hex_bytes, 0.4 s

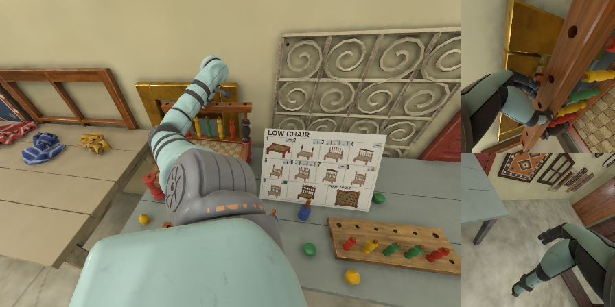R 533 312 -217, -1 100 0, 99 1 15, 81, tips 13 -10 103, 18 89 104, 3 90 105. L -136 395 719, -51 86 -4, -12 -12 -99, 30, tips 13 -18 104, 21 -60 105, 5 -61 106. Base. Head 81 43. Camera 711, -5 69 72, 100 7 0

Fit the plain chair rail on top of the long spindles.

8008008008008008000008008008008008008008008008008907DD9057F57DA801D18800800800800800800800800800800800800800800
